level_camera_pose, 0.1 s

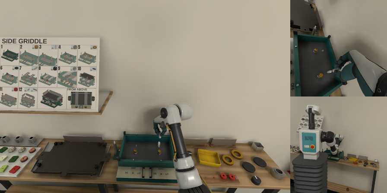R 83 524 523, 2 100 1, -68 1 73, 5, tips 15 36 124, 24 53 125, 6 57 125, -10 42 58, -22 41 52. Base. Head -13 28. Camera 680, 0 49 87, 100 0 0
R521631381502600501432501573005t500500500i500500500m500500500r500500500l500500500 B500500500 E500500

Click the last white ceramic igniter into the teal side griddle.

R519633380502600501429501570000t499506498i500500501m500495498r500499501
